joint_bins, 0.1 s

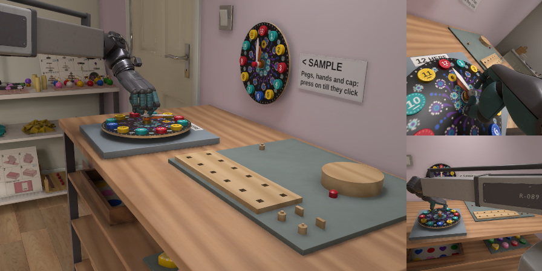R joints -37 82 256 -38 -98 113, 678 328 67, 3 -7 -100, 25 -96 8, 6, tips 18 30 104, 18 65 105, 6 36 86, -8 31 78, -18 32 70. Torso joints 705. Base. Camera 137 -738 350, 55 79 -27, 82 -57 2

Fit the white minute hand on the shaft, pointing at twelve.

128 128 128 130 128 127 0 128 129 128 128 127 128 128 128 128 128 128 128 128 128 128 128 128 128 128
